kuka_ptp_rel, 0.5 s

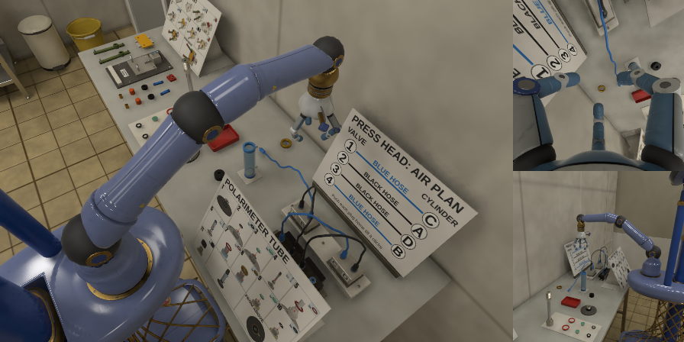R joints 7 47 11 50 -8 83 -116, 655 -21 303, 0 1 -100, -45 89 1, 60, tips 0 -38 139, 33 18 140, -33 19 139. Torso joints 595. Base. Camera 155 -432 982, 36 47 -81, 80 -60 0

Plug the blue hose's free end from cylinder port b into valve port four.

PTP_REL {A1 -8.18, A2 2.67, A3 -5.89, A4 -1.67, A5 4.19, A6 -1.66, A7 37.80}
GRIP(32.0)
SET_thumb({thumb_x 0.0, thumb_y 12.3, thumb_z -6.3})
SET_index({index_x -14.0, index_y -7.0, index_z -7.0})
SET_middle({middle_x 12.4, middle_y -7.0, middle_z -7.0})
